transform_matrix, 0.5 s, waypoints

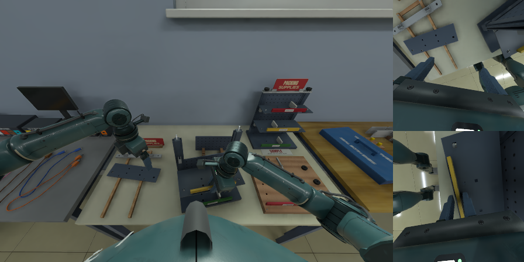R 355 -62 130, 0 26 -97, 98 20 5, 21. L 418 219 225, 0 0 -100, -61 -79 0, 110. Base. Head 0 42. Camera 113 0 641, 74 0 -67, 0 -100 0
right matrix: -0.206 0.979 -0.004 0.355 0.946 0.200 0.257 -0.062 0.252 0.049 -0.966 0.130; gripper: 0.021
left matrix: 0.793 -0.610 0.002 0.418 -0.610 -0.793 0.005 0.219 -0.001 -0.005 -1.000 0.225; gripper: 0.110
base: 0.000 0.000 0.000
head: -0.001 0.733

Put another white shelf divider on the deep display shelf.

right matrix: -0.163 0.987 -0.006 0.355 0.955 0.160 0.249 -0.078 0.247 0.035 -0.968 0.168; gripper: 0.026
